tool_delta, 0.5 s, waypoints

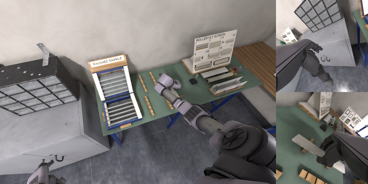R 283 829 551, 4 100 2, 93 -5 36, 24, tips 15 27 124, 22 66 125, 5 67 125, -11 41 59, -27 38 54. L -378 670 -27, 0 100 0, 74 0 -67, 96, tips 15 12 123, 26 -105 124, 5 -106 125, -16 -106 122, -40 -102 103. Base. Head -48 58. Camera 887, 0 85 53, 100 0 0

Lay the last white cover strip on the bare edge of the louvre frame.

R496423467501501446485t503527490i499486496m500488495r500502496l500501497 L500500500 B500501500 E501500
